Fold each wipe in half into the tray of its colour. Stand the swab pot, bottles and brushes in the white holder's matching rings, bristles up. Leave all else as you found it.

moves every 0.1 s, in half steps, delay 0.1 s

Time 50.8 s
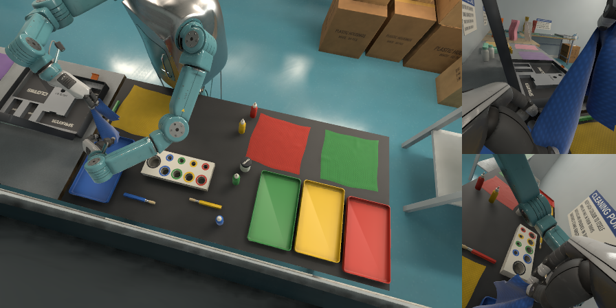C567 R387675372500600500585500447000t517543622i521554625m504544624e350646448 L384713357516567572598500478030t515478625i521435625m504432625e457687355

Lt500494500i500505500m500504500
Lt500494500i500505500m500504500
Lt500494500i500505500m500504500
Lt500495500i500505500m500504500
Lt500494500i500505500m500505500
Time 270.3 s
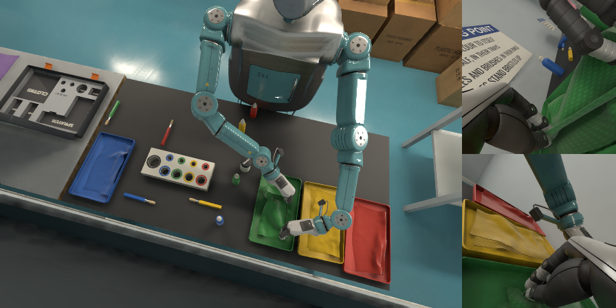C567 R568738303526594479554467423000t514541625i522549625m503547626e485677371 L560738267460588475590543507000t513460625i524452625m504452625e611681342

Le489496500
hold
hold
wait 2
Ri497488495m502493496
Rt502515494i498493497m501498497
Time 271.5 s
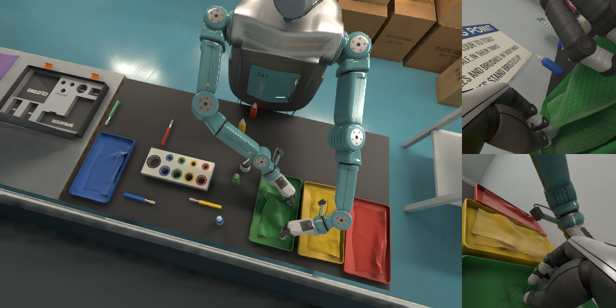C567 R568739304526594479555468423019t515530625i521562626m504566627e485677371 L560739267461588475590542507000t513460625i524452625m503452625e608680342

hold
hold
hold
Rm500499500
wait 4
R499494503
R498484505
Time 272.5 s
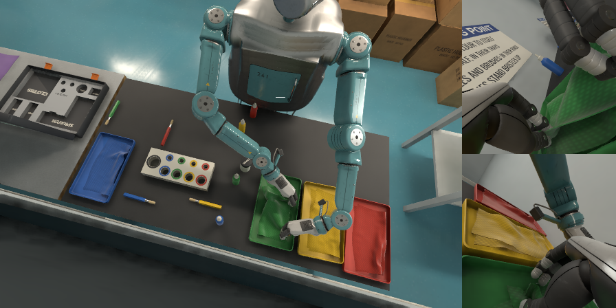C567 R568738304526594479555468423032t515523625i521571626m505570625e485677371 L560739267461588475590542507000t513460625i524452625m503452625e608680342

R493472511502502499500
R489466517504504501500
R482466521504506501500
R477470525506510500500
R474474527509512501500
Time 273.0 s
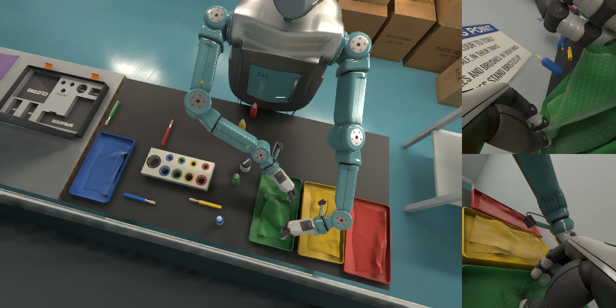C567 R564730308525595481551470419032t515523625i521571626m505570625e477674371 L560739267461588475590542507000t513460625i524452625m503452625e608679342

R472478527509512501500
R475482524506510500500
R480486520506508500500
R485490516506506500500
R489492510504506501500
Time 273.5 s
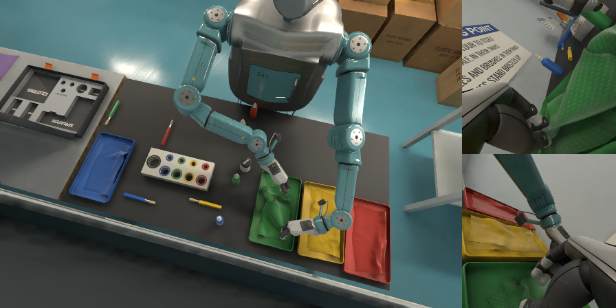C567 R558726314524596484544475413032t515523625i521571626m505570625e470672373 L560739267461588475590542507000t513460625i524452625m503452625e608679342

R494494507e495488498
Re499490496 Le502500499
R498500501
R500502500
hold
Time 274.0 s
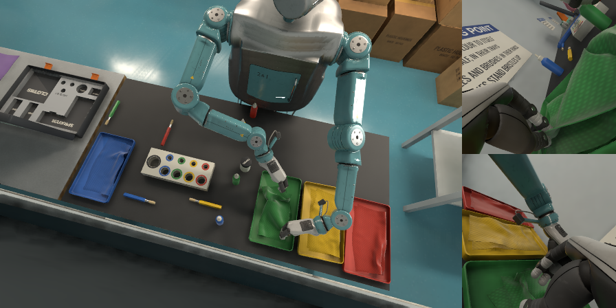C567 R557725315523596485542476413032t515523625i521571626m505570625e469670373 L560739267460588475590542507000t513460625i524452625m503452625e608680342

Rt500496500i500503500m500504500 Lt504481493i496511495m501505498
Rt500491500i500509500m500510500 Lt503492496i497502498m501497499
Rt500486500i500514500m500515500 Lt502506499i498489500m500486500
Rt500483500i500517500m500517500 Lt502513500i499482502m500483501
Rt500486500i500513500m500513500 Lt502515501i499482501m500484501
Li499489500m500492501
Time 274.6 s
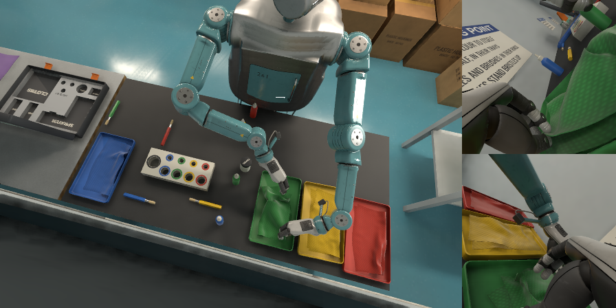C567 R557725315523596485542476413065t515507625i521588626m504587625e470670373 L560739267461588475590542507014t515467624i522439626m504438625e608680342

Lt500504500i499497499
hold
hold
hold
R500500500501498502500 L500498500
R499502498499496504500 L501496497e515504499
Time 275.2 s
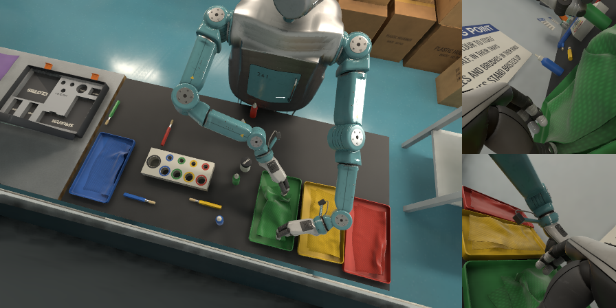C567 R557725315523596485542476413076t515501625i521592626m504592625e470670373 L560739267461588475590542507026t515474624i521433625m504433626e608679342

R501502497496492506500 L501492497e530510502
R503504497495486508500 L504488501e544516505
R504504494491482512500 L505480502t500504500i500496500m500496499e551514507
R504506492491478516500 L506476504t500510500i500490500m500491499e551510505
R504508492490476519500 L502478506499502496500t500515500i500485500m500486500e544504503
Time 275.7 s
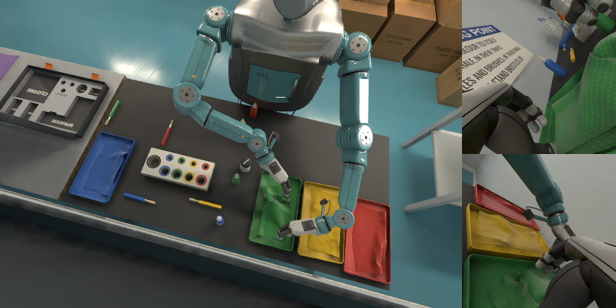C567 R557726314516597482556476421076t515501625i521592626m504592625e472666371 L561735267461588475590542507033t515477624i521429625m504429625e619682343

R504508492490476519500 L493482505495504491500t500516500i500485500m500485500
R504510494489474517500 L486488503493504486500
R504508494489474517500 L480494503492504484500
R504508492490474519500 L479500501490504484500
R504508492490476519500 L477504502489504483500
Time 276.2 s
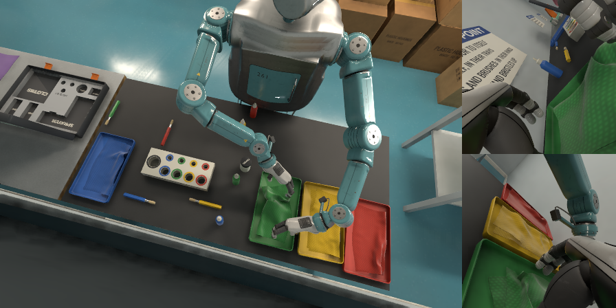C567 R558728312506597476575480437076t515501625i521592626m504592625e475661369 L559732268470591471595532502064t515493624i521414625m504414625e623681343

R504508492490476519500 L477502500491504482500
R504508494490474519500 L477502502491504482500
R504510494490474519500 L479502501489504483500
R504510494489474517500 L479502501489506483500
R504508492489476517500e522486496 L479502501492504484500
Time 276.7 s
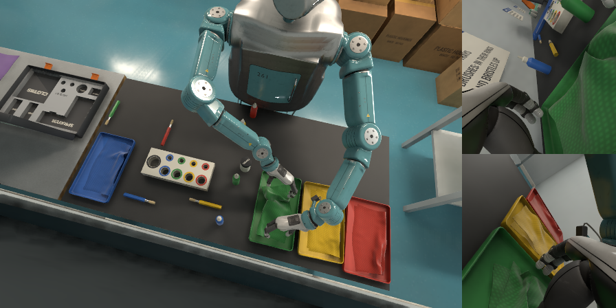C567 R559731310496594466590488458076t515501625i521592626m504592625e482654367 L554733267483592463599517496064t515493624i521414625m504414625e620679342

R502506493490480514500e515494499 L481502501493504486500
R502506495493484511500e512502498 L485500501493504488500
R501504497495488510500e508502499 L490502502495502491500
R501504497498492507500 L492502501498500494500
R502500499499496503500
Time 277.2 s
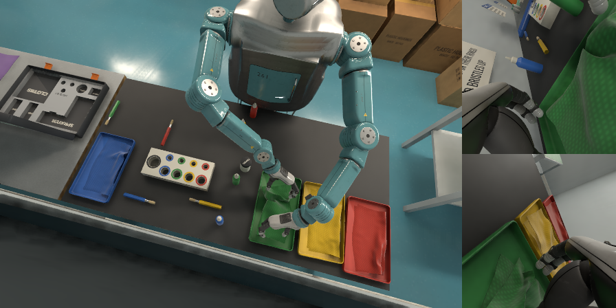C567 R559732308492591459596497473076t515501625i521592626m504592625e487652366 L550733268492591459600505493064t515493624i521414625m504414625e617676340

L500500500499500498500
hold
hold
R500508500e497516499 L500506500
R500514500e494526500 L500512500
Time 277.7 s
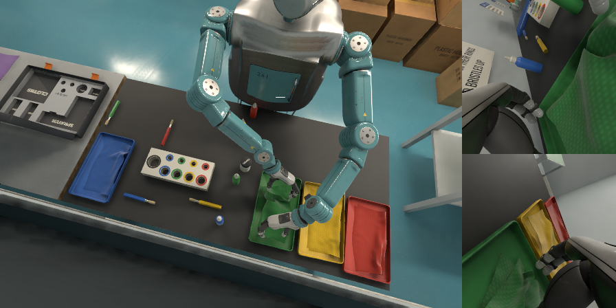C567 R559733308492591459596497474076t515501625i521592626m504592625e487653366 L550734268493591458600504493064t515493624i521414625m504414625e616676340

R500522500e492534503 L500520500
R500526500e499532503 L500524500
R500528500e501530504 L501526502
R500526500e499528504 L499522503
R500522500m500499500e499528503 L500518500
